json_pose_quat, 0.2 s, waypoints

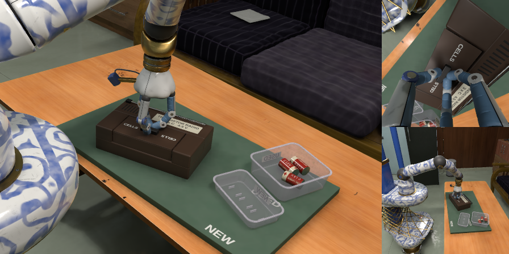R 475 245 541, -5 -4 -100, 79 61 -6, 8, tips 0 -17 144, 7 8 142, -5 8 142. Base. Camera 29 -635 1164, 45 72 -53, 87 -48 10
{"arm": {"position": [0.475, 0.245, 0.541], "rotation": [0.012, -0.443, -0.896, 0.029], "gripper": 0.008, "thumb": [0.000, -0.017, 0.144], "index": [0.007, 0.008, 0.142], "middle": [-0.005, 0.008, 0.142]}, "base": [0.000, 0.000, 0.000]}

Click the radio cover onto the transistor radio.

{"arm": {"position": [0.475, 0.247, 0.543], "rotation": [0.010, -0.443, -0.896, 0.024], "gripper": 0.000, "thumb": [0.000, 0.001, 0.136], "index": [-0.007, -0.004, 0.132], "middle": [0.007, -0.005, 0.131]}}
